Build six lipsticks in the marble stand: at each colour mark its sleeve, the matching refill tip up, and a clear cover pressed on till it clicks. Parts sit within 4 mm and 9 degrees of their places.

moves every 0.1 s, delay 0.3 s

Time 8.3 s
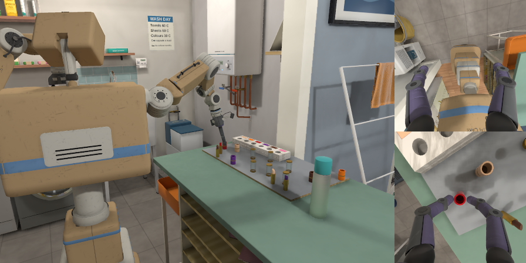C516 R532613596526597500500500400023t500480646i500520647e509514549 L347555557500600500593500536126t500575646i500426647e335489500

Rt500506497i500489496
Rt500509497i500487495
hold
Rt500509497i500487495
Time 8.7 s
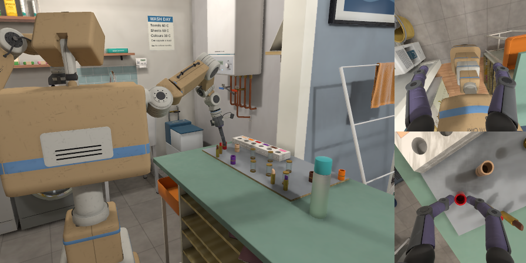C516 R532614596525597500500500400020t500481646i500518647e509514549 L347555557500600500593500536126t500575646i500426647e335489500

R500497498
R506493498
R514488497
R527481496
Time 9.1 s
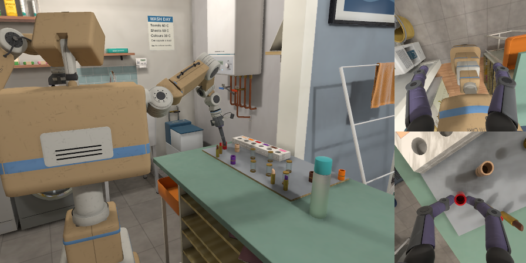C516 R532614596525597500500500400019t500482646i500517646e509514549 L347555557500600500593500536126t500575646i500426647e335489500

R538475494
R546476494
R548481493
R546490494
